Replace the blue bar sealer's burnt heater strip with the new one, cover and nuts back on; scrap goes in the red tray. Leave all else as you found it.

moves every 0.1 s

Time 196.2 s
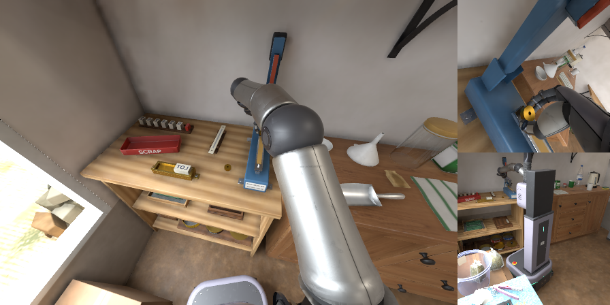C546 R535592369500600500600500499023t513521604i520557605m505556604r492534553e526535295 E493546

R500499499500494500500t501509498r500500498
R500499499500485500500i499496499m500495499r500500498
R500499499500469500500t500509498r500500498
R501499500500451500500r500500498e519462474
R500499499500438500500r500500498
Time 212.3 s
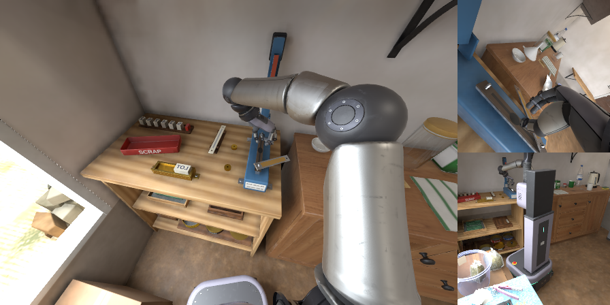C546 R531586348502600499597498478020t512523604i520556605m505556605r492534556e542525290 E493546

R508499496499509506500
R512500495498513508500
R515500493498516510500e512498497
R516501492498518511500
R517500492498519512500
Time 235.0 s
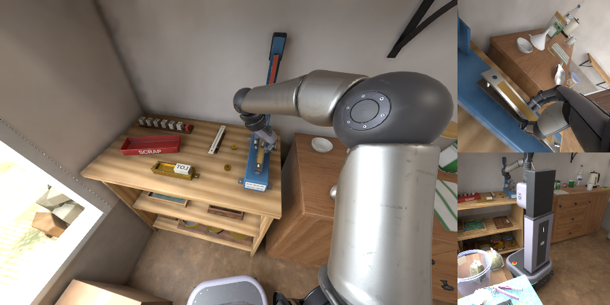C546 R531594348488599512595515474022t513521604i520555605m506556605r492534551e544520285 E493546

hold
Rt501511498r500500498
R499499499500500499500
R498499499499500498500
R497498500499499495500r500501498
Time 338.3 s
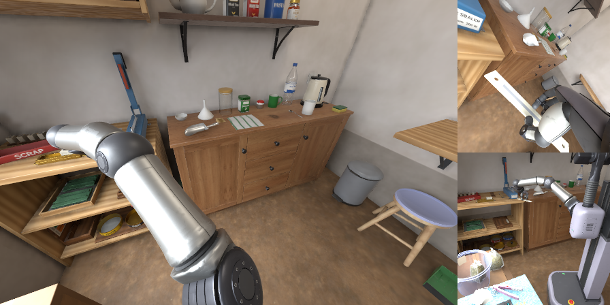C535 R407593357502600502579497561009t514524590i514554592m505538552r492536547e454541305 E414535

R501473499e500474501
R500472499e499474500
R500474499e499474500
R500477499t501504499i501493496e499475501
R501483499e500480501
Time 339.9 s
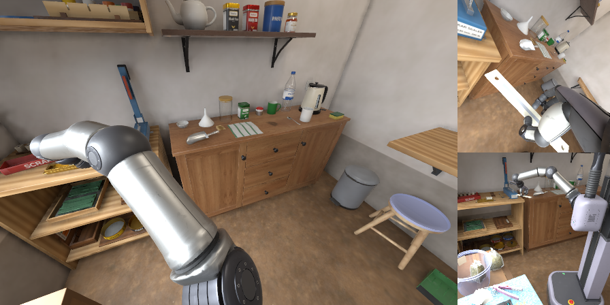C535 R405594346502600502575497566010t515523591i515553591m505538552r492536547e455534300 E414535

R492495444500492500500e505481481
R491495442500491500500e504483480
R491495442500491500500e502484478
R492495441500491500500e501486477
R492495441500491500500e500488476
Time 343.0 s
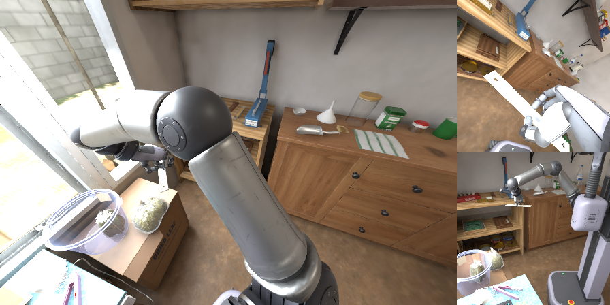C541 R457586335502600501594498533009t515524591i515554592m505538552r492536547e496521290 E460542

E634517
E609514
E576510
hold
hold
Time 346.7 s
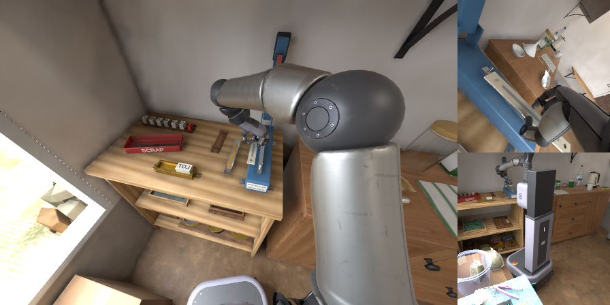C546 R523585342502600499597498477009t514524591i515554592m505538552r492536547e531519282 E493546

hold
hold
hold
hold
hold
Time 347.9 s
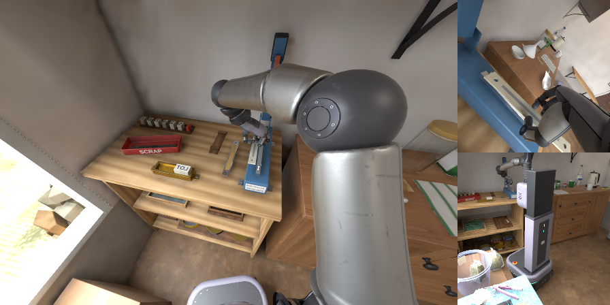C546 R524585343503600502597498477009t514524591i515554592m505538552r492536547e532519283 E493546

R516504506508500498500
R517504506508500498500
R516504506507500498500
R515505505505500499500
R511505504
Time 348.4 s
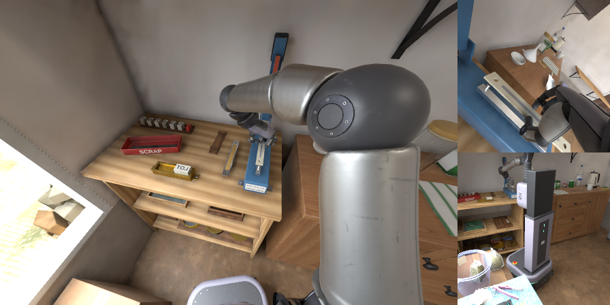C546 R531587346505599512597498477009t514524591i515554592m505538552r492536547e534518281 E493546

R508504503
hold
hold
hold
hold
R498502500501499499500t500506498i501492496
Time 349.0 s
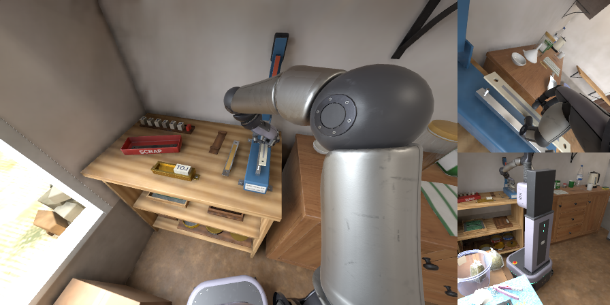C546 R533588347505599513597498477009t514524591i515554592m505538552r492536547e534518282 E493546

R496504500
R494508501
R494509501
R495509500
R497506500e502503503
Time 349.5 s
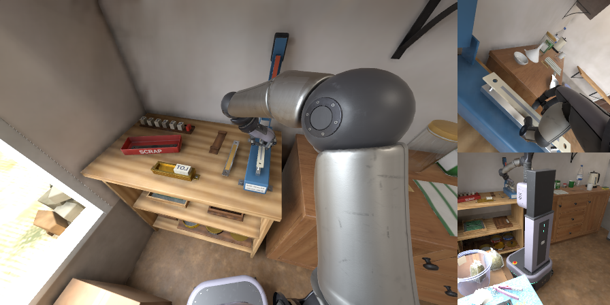C546 R531592347506599513597497477010t514523591i515553592m505538552r492536547e533519283 E493546

R498504499
hold
hold
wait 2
R500499499501500500500
hold
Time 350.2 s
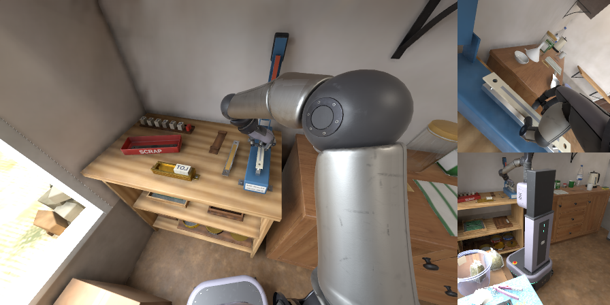C546 R531592347506599514597497477010t514523591i515553592m505538552r492536547e533519283 E493546

R501499499
R500500499
R500501499500501500500
R499502499
R499502499
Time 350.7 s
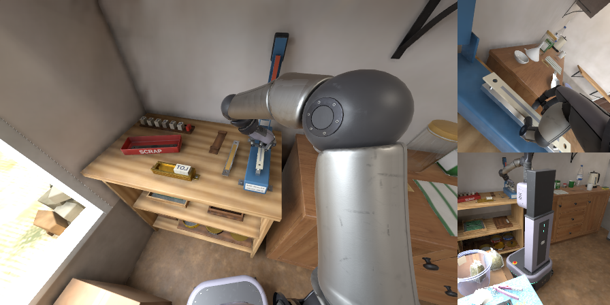C546 R531593347506599514597497477010t514523591i515553592m505538552r492536547e533519283 E493546

hold
R500501499
hold
hold
hold
Rt501507497i501494497
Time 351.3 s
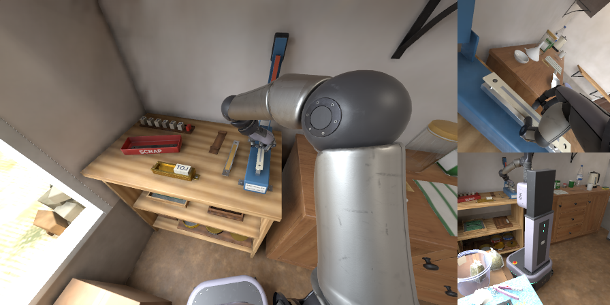C546 R531594347506599514597498476010t514523591i515553592m505538552r492536547e533520284 E493546

R499500500
R499502500
R499503500
R499503499
R500502499
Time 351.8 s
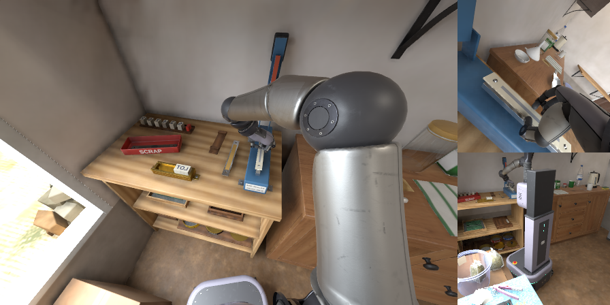C546 R531595347506599514597498476010t515523591i515553592m505538552r492536547e533520284 E493546

hold
hold
hold
R499501499
R499503499
R499506499
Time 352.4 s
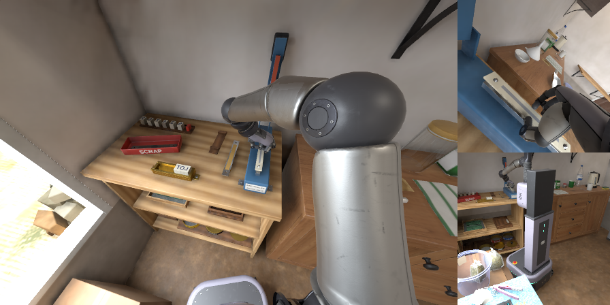C546 R531595347506599514597498476010t515523591i515553592m505538552r492536547e533520284 E493546

R499507499
R499507499
R499506499t501505497i501495498
Rt500502499i500498499
Rt500499500i500501500
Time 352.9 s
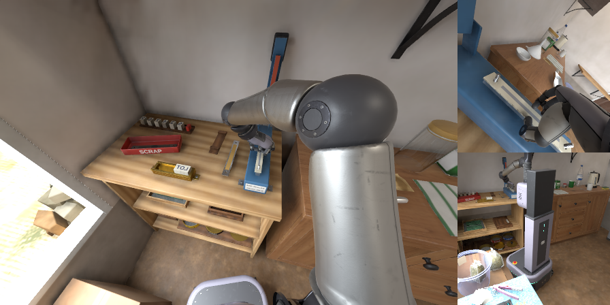C546 R531598347506599514597498477010t515523591i515553592m505538552r492536547e532521285 E493546

Rt500497500i500502500
Rt500496501i500504500
Rt499492501i499509500m500499502r500499502
Rt499495500m500499506r500499504
Rt499497499m500499507r500499504
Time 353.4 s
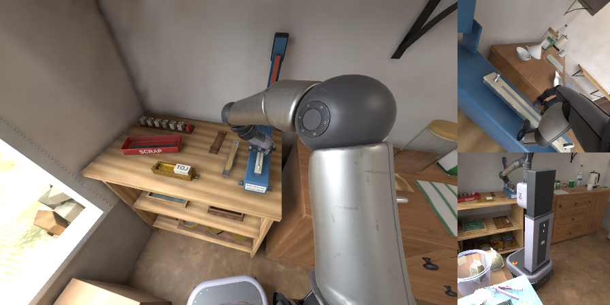C546 R531598347506599514597498476020t514516592i514561592m505537554r492535549e532521285 E493546

Rm500499506r500499505
Rm500500504r500499504
Rm500500503r500499504
Rr500500502
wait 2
R499496500t500499500i500502500
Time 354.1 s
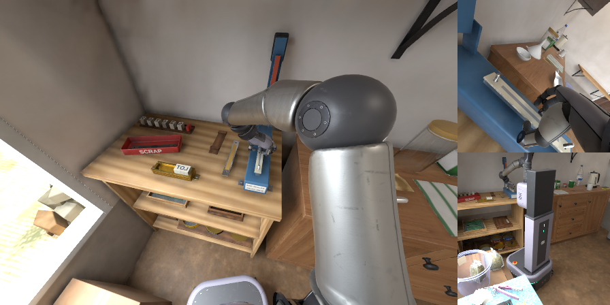C546 R531598347506599514597498476021t514516591i514563592m505536562r492534555e532521285 E493546

R498492500
R491487502
R482484504
R469486508499500500500
R458491511499501500500e477517512
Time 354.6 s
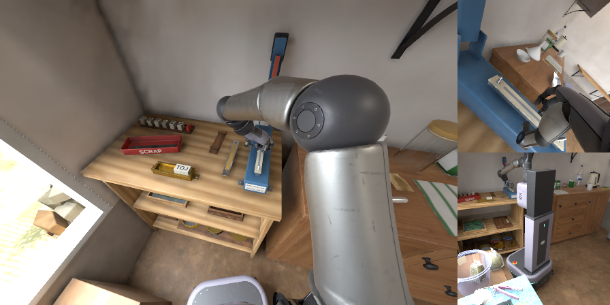C546 R527594349506599514597497476023t514515591i514564592m505536562r492534555e529521285 E493546

R450500513498502500500e472526517
R449510513498503500500
R455519512498502501500
R463525509
R474524506
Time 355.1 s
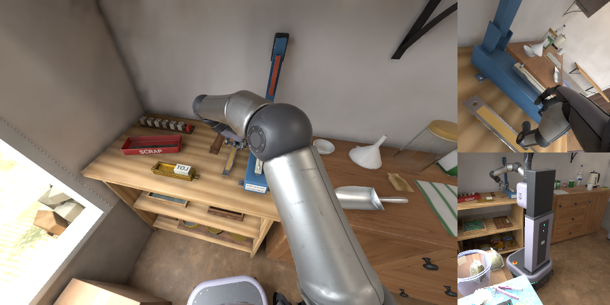C546 R508598354506599511596497474023t514515591i514564592m505536562r492534555e518534292 E493546

R483520503
R491512501
hold
hold
hold
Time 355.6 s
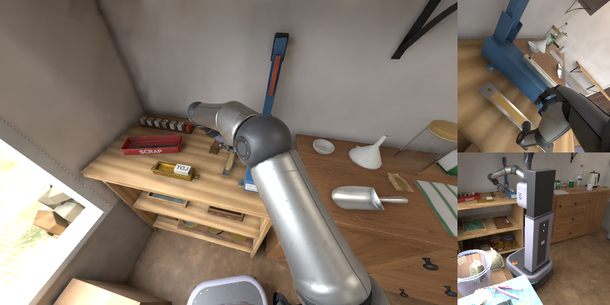C546 R504604355505599511596498474023t514515591i514564592m505536562r492534555e515539294 E493546

hold
R500503500i500499500
R500508500
R501516499
R501521499500499500500
R500522499
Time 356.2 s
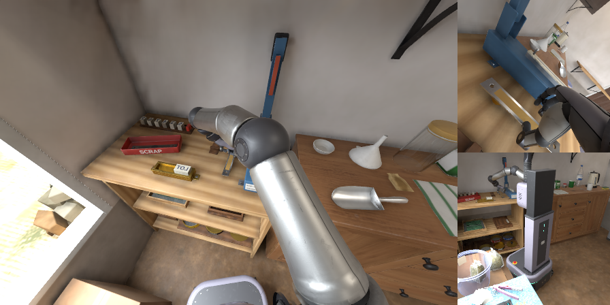C546 R504609355505599511597498474023t514515591i514564592m505536562r492534555e515540295 E493546

R500519499
R500514499
R500509499
hold
hold
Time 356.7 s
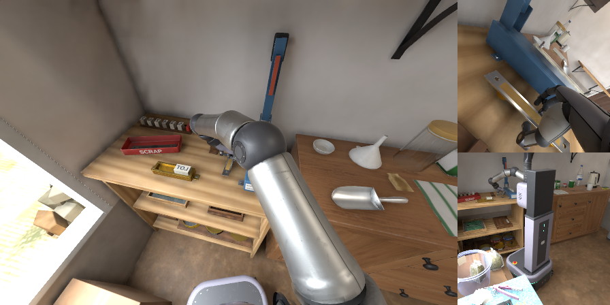C546 R504614355505599511597498475022t514515591i514564592m505536562r492534555e514543296 E493546

hold
Rt501508500i501495500
Rt501510500i500495500
Ri501495500
Rt500501500i500495500
Rt499495499i500498499
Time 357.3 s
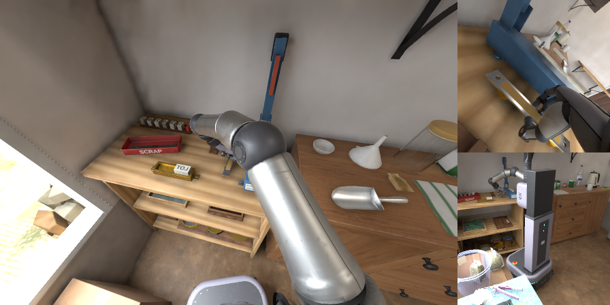C546 R504614355505599511597498475012t514523591i514559592m505536562r492534555e514543296 E493546

Rt499496499i500497499
Rt500501498i501496497m500500498r500500498
Rt500505499i501494498m500500497
Rr500500497
Rm500500497
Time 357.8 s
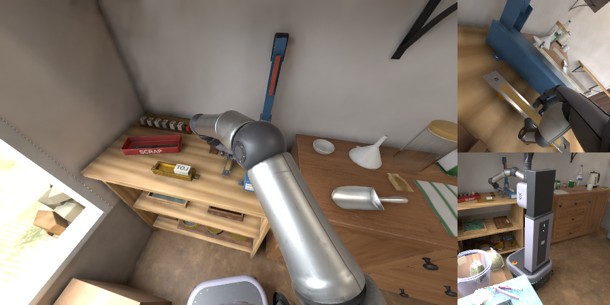C546 R504614355505599511597498475013t514521590i515555591m505536559r492534553e514543296 E493546

Rt501505499i501495499m500500497r500500498
Rt501505498i501494498r500500498
Rm500500497r500500498
hold
Rt500505498m500500498r500500498
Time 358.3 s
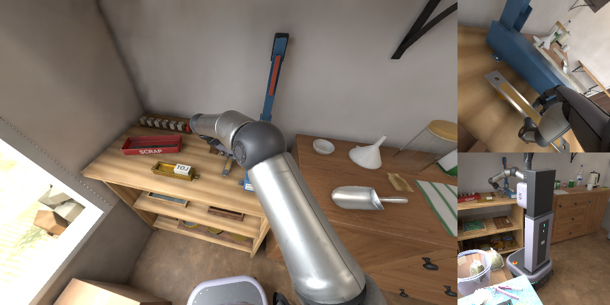C546 R504614355505599511597498475012t515521591i515556591m505536555r492534550e514543296 E493546

hold
Rm500501498r500501498
R500499500
R500497500
R500493500
R500489499r500501499
R499485499e504494498
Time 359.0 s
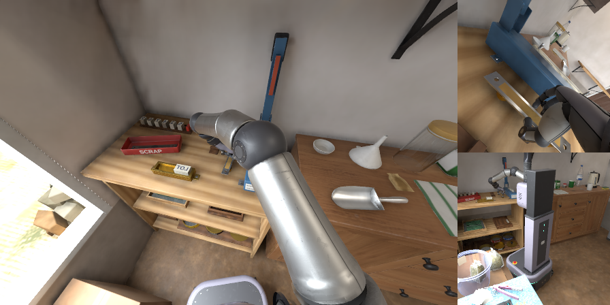C546 R504612355505599511597498475012t515521591i515555591m505537553r492535548e514542295 E493546

R499483499
R499484499
R500486499
hold
hold
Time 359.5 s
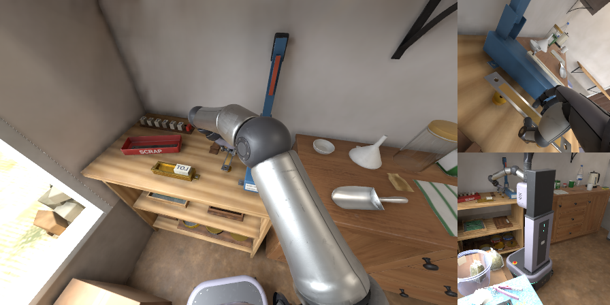C546 R504607355505599511597498475012t515521591i515555591m505537553r492536547e515540295 E493546

hold
hold
R501494499
R503489498501499499500
R507480496502498499500
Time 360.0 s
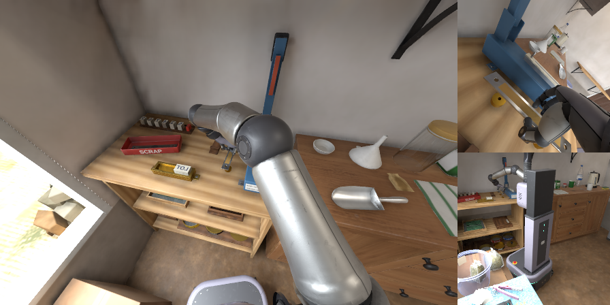C546 R505605355506599512597497475012t515521591i515555591m505537553r492536547e515539294 E493546

R510473495502498499500
R513468494502498500500
R516467493502498500500
R518469492e517476487
R519473492
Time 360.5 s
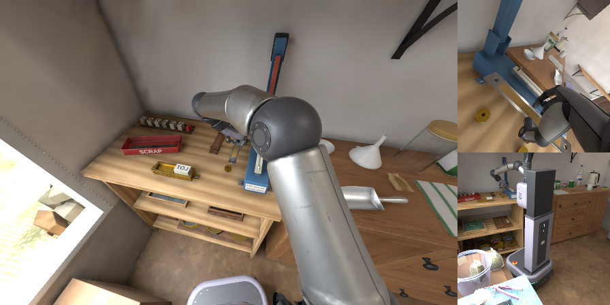C546 R511593353506599514597498478012t515521591i515555591m505537553r492536547e519529289 E493546

R517479493
R513485495
hold
hold
hold
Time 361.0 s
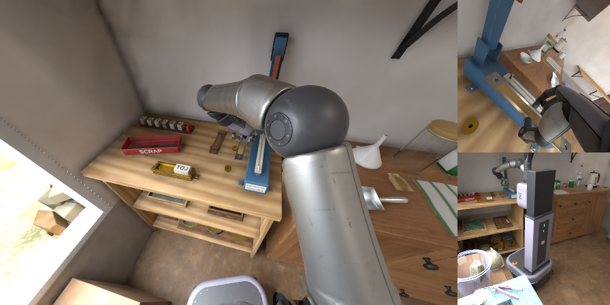C546 R515588351506599514597498478012t515521591i515555591m505537553r492536547e524524286 E493546

R500499499
Rt499505498
hold
R502499499
R505499498
R511499496500499500500
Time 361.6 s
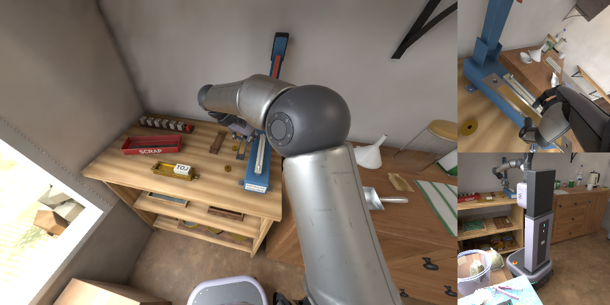C546 R516588351506599514597498478012t514521591i515555591m505537553r492536547e524524286 E493546

R518499494
R525499493501499499500
R529499492
R531499491
R530499491501499500500e522488491
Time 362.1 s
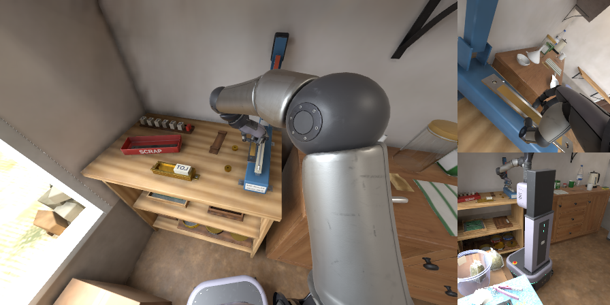C546 R525588349506599515598497479012t514521591i515555591m505537553r492536547e529519283 E493546

R527498492
R520499494
R513499496
hold
hold
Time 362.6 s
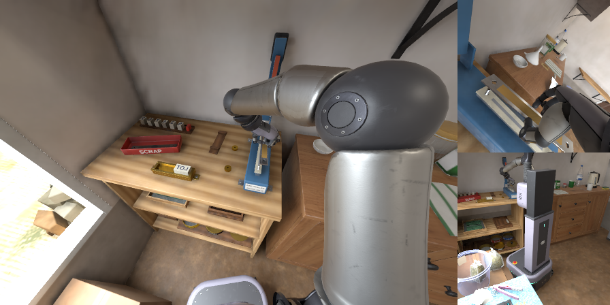C546 R533588347506599516598498480012t514521591i515555591m505537553r492536547e535517280 E493546

hold
hold
R498501500501501499500
R496504500502502499500
R494508501503503499500
R493510501503504500500
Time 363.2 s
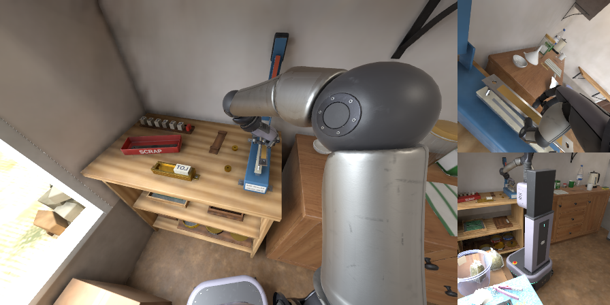C546 R533589347507598517598497478012t514521591i515555591m505537553r492536547e534517281 E493546

R495509501
R497507500501502500500
hold
hold
hold
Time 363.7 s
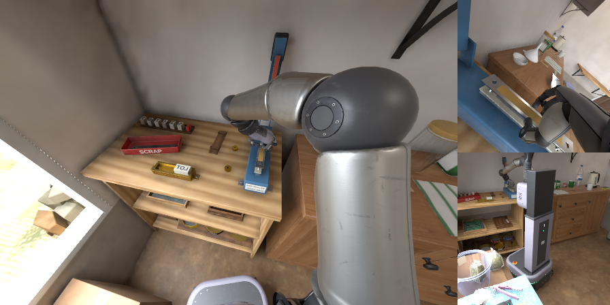C546 R531592347507598519597497475012t514521591i515555591m505537553r492536547e532518282 E493546

hold
R499500500
R499501500
R499502500
R499503499
hold
R499502499
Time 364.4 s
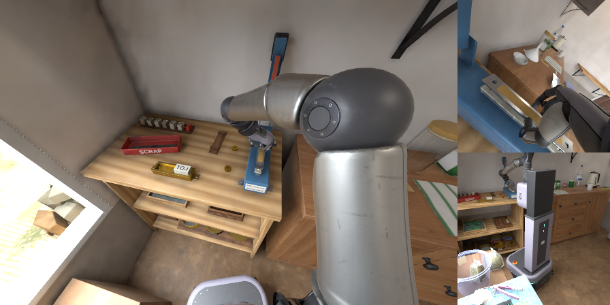C546 R531593347507598519597498475012t514521591i515555591m505537553r492536547e532519283 E493546

hold
hold
hold
R499500499
R499502499
R499504499
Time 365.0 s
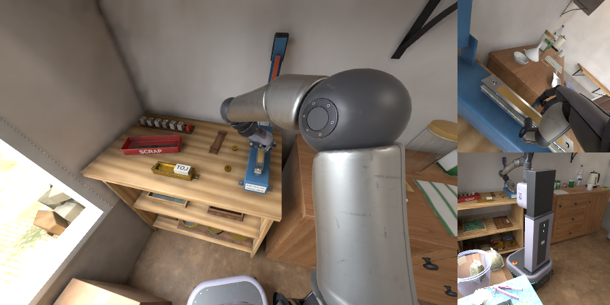C546 R531594347507598519597498475012t514522591i515555591m505537553r492536547e532519283 E493546

R500505499
R500506499
R500506499
R499506499
R499504500t500504498i501495499
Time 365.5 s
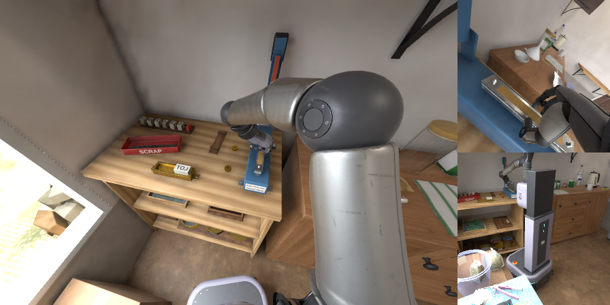C546 R531597347507598519597497475012t514522591i515555591m505537553r492536547e531520284 E493546

Rt500501499i500498499
Rt500499500i500501500
Rt500497500i500502499
Rt500496501i500504500
Rt499493500i499508500m500499503r500499502
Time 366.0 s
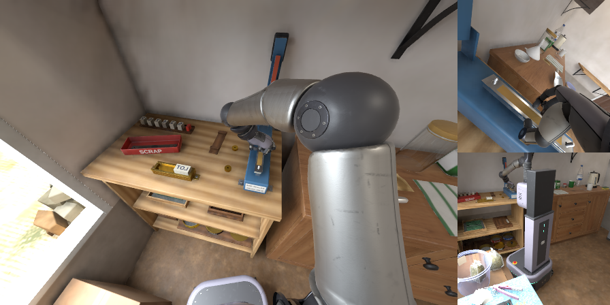C546 R531597348507598519597497475015t513519591i515557591m505537553r492536547e531520284 E493546

Rm500500505r500499504
Rt500497499m500500505r500499504
Rm500500505r500499505
Rm500500505r500499505
hold
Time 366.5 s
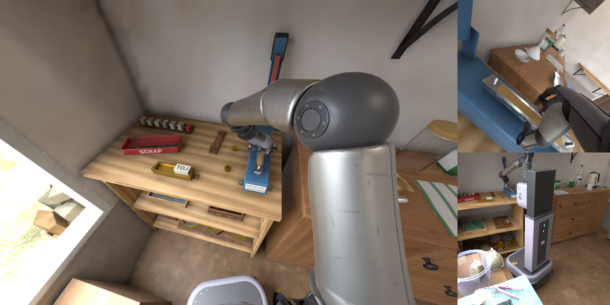C546 R531597348507598519597497475023t513514591i514564591m505537560r492534553e531520284 E493546

Rm500500502
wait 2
R499497499t500499500i500501500
R499493499t499497500i499504500
R496485498497499501500t499496500
R493479498494498502500e506498499
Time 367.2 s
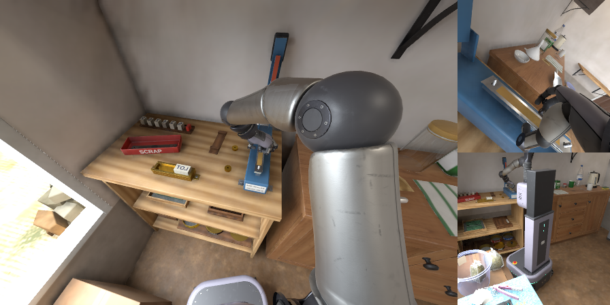C546 R531596347507598518597497475027t513512591i513567591m505537562r492534555e531520283 E493546

R489475497489497504500t500498500i500502500
R487475497487497505500
R487479497487497505500
R489484497490497504500
R493490498493498502500
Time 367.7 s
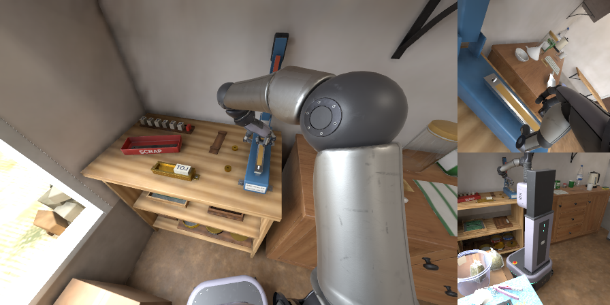C546 R526587346501600503598500480030t513510591i513569591m505537562r492534555e533520284 E493546

hold
hold
hold
hold
Rt500499501i500501502m500500501
Rt501496506i501505508m499500510
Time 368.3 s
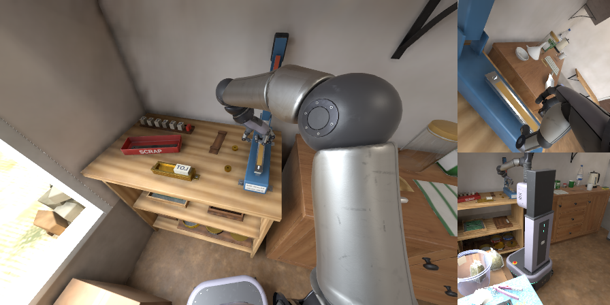C546 R525586346500600500598500480031t513510591i513570593m505537563r492534555e533521285 E493546

Rt502490511i502513512m499512529
Rt501484512i504516511m499531540
Rt500483507i506514505m501549533
Rt501488502i504506501m501543516
Rt499495500i503502500m501527503
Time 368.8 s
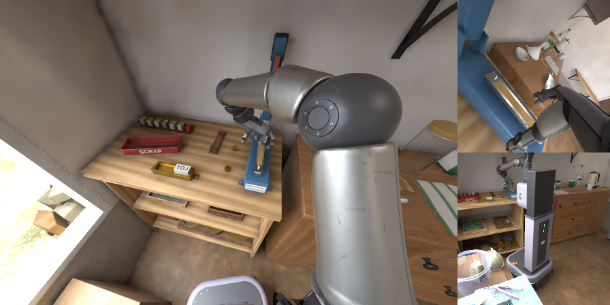C546 R525586346500600500598500480080t514490603i518587605m505583606r492534555e533521285 E493546

Rm500511499
Rt498500500
hold
Re508502503
Re517506507
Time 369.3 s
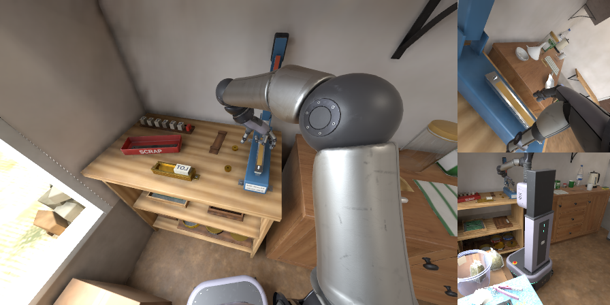C546 R526586346500600500598500480080t513490603i520589604m505589605r492534555e533521285 E493546

Re524509511
Re527512513
Re525513512
hold
hold
